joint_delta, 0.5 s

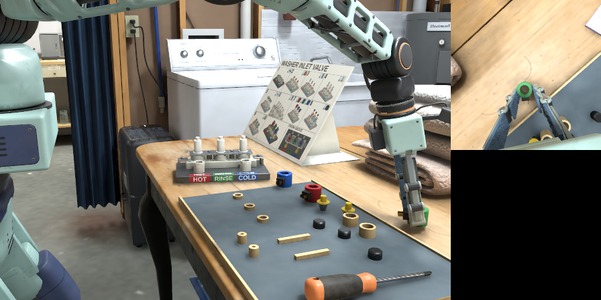R joints 34 77 53 64 108 -54 -130, 718 -125 798, 22 -10 -97, -41 -91 0, 34. Torso joints 374. Camera 160 -765 1112, 28 93 -25, 96 -29 0

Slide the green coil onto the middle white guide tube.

R500399530557550424608496
